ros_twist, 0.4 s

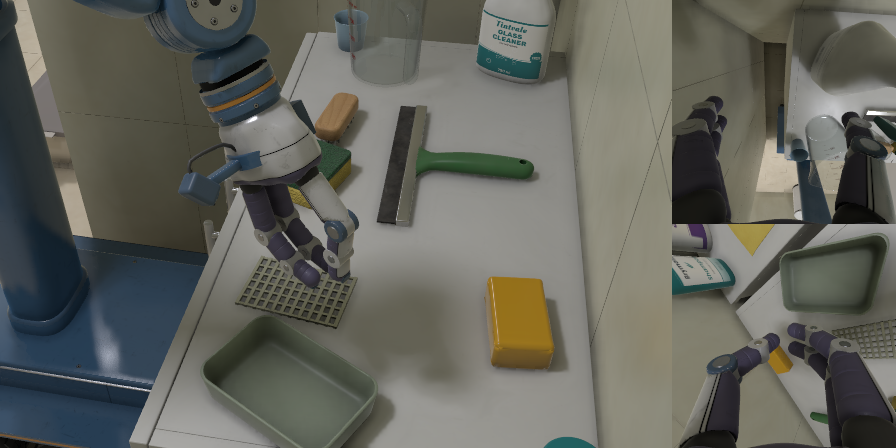R 544 -483 150, 45 -21 -87, -74 45 -49, 8, tips 0 -13 145, 12 12 146, -12 12 146. L 659 225 180, 0 0 -100, 0 -100 0, 126, tips 0 75 145, 12 -74 147, -12 -74 147. Camera 637 -953 615, -13 74 -66, 98 18 0

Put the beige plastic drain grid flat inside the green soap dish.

right_twist: {linear: {x: 0.140, y: 0.189, z: -0.007}, angular: {x: -1.00, y: -0.27, z: 2.55}}
right_gripper: {position: 0.009}
right_thumb: {thumb_x: 0.000, thumb_y: 0.000, thumb_z: 0.000}
right_index: {index_x: 0.000, index_y: 0.000, index_z: 0.000}
right_middle: {middle_x: 0.000, middle_y: 0.000, middle_z: 0.000}
left_twist: {linear: {x: 0.000, y: 0.000, z: 0.000}, angular: {x: 0.00, y: 0.00, z: 0.00}}
left_gripper: {position: 0.126}
left_thumb: {thumb_x: 0.000, thumb_y: 0.000, thumb_z: 0.000}
left_index: {index_x: 0.000, index_y: 0.000, index_z: 0.000}
left_middle: {middle_x: 0.000, middle_y: 0.000, middle_z: 0.000}
